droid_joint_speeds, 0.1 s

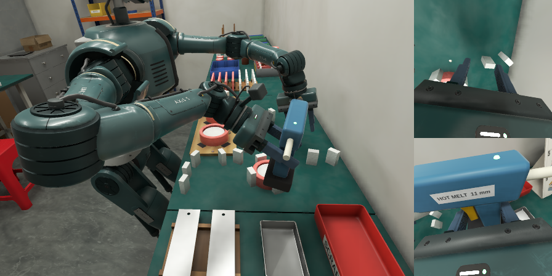R joints 110 75 -121 139 24 -77 -85, 467 -321 208, 83 -25 -50, -29 -96 1, 58. L joints 84 4 -88 68 -106 79 -42, 556 -52 111, 24 -9 -97, 93 -28 25, 52. Torso joints 372. Base. Camera 351 -745 513, -12 84 -52, 99 9 -8

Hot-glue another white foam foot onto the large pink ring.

[0.00, 0.00, 0.00, 0.00, 0.00, 0.00, 0.00, 0.50, 0.02, -0.43, -0.03, -0.62, -0.05, -0.07, -0.09, 0.53, 0.000, 0.000, 0.000, 0.00]
